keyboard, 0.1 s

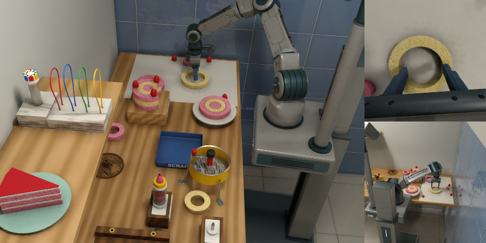R 107 1201 1726, 10 100 -1, -8 0 -100, 67. Base. Camera 2095, 2 66 75, 100 -3 0

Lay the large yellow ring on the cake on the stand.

> f3 w2
